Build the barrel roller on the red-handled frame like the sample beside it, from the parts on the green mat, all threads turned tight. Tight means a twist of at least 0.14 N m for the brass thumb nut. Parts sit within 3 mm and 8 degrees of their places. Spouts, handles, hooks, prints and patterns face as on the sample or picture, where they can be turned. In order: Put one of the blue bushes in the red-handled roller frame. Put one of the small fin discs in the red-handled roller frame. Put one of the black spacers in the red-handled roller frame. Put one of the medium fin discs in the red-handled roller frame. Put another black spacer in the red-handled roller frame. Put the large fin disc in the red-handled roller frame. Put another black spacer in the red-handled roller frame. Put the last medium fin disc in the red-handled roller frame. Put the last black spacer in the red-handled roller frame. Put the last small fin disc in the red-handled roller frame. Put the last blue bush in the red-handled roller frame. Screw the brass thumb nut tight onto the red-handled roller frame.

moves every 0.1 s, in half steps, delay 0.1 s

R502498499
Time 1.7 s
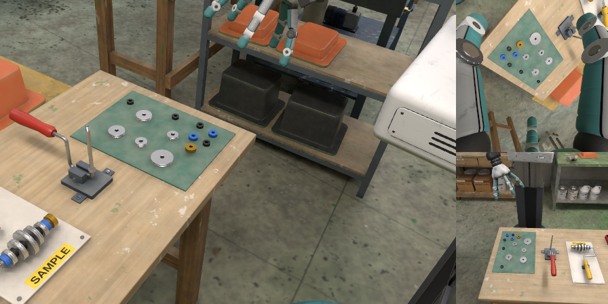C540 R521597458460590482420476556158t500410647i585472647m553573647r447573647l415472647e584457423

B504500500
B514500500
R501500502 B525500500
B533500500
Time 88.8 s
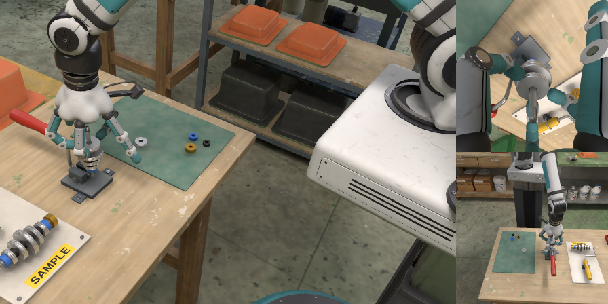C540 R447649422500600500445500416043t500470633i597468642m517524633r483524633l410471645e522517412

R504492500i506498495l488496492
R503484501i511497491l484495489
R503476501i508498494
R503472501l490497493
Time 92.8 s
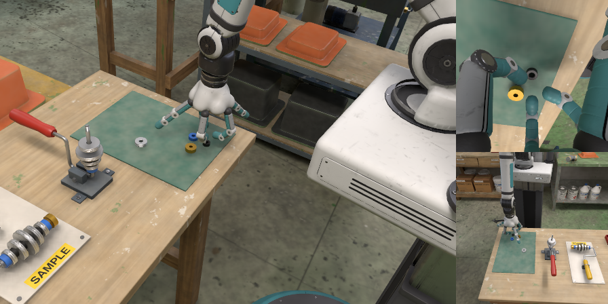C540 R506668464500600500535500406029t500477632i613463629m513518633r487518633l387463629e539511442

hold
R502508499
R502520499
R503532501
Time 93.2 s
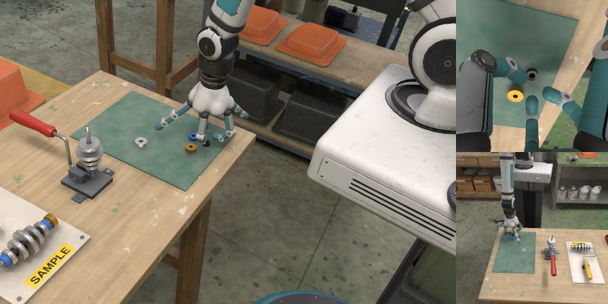C540 R506669464500600500536500407029t500477632i613463629m513518633r487518633l387463629e538512442

R503536501
R503530501
R504520498
R502508499
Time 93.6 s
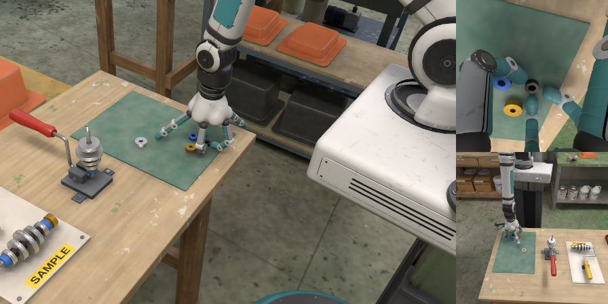C540 R506676464500600500536500407029t500477632i613463629m513518633r487518633l387463629e535517445

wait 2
R503500501
Rt500501500m499499500r501499500
Rt500504500m497496500r503496500
R503500501500502500500
Rt500504500m497496500r503496500
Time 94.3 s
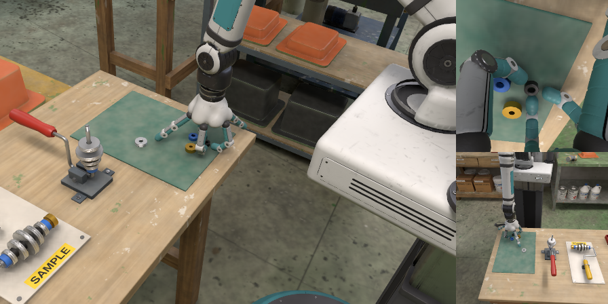C540 R506677464500600500536500407027t500478632i613463629m512517632r487517632l387463629e534518445

Rt500504500m497496500r503496500
R501500502500502500500t500504500m497496500r503496500
Rt500504500m497496500r503496500
R503500501501502502500t500499500m500499500r500499500
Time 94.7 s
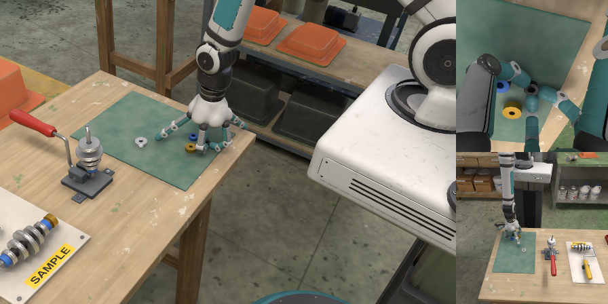C540 R506677464500600500535500406016t500483632i613463629m509513633r491513632l387463629e534518445

R502498499t500502498i499501501m499499498r501498498l502501502
R502488499500502500500t500504497i496501504m498497497r502497497l505502504
R500472500t500506496i493502506m497497497r503496497l506502505
R493446494t500505497l506502505
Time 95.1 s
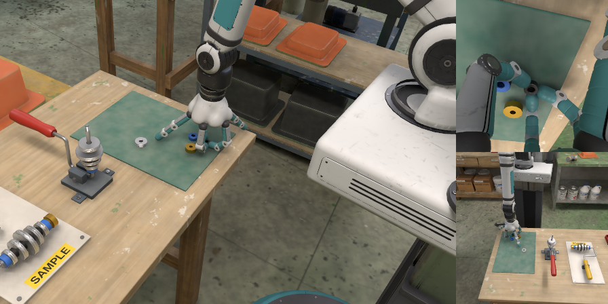C540 R506676464500600500533500406015t500484632i612464630m509512632r491512632l389464630e534517445

R483424486i494502505m497496497l506502505
R465414472i494502505l506502505
R449414462i494502505l506502504
R439420453i494502504m498496498l506502504
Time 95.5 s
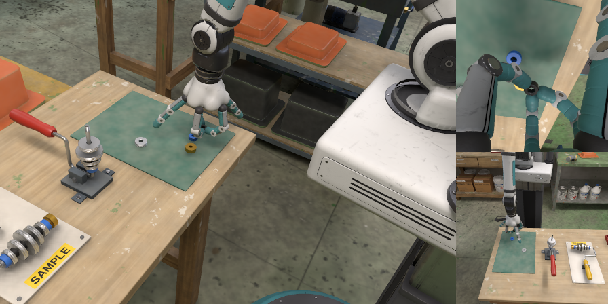C540 R502662461500600500533500406014t500484632i605466636m508512632r491512632l396466637e539507437

R431428450i497501502l506502504
R427436448l507502504
R424442445i497501502l507502504
R421450444
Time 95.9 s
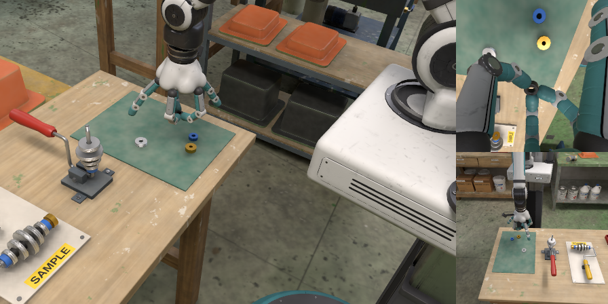C540 R487646450500600501533501406014t500484632i599468640m508512632r491512632l403468641e541500426

R419454443l505502502
R418458441
R417464439
R420472440
